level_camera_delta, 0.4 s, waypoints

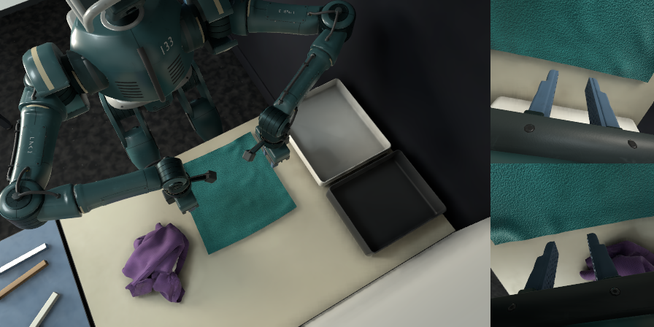R -186 963 305, 0 100 0, 47 0 -88, 38. L 53 960 436, 0 100 0, -47 0 88, 35. Base. Camera 1807, -2 92 40, 100 2 0

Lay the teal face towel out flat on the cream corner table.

R502565502499500501500 L497567499499500501500 B500500500
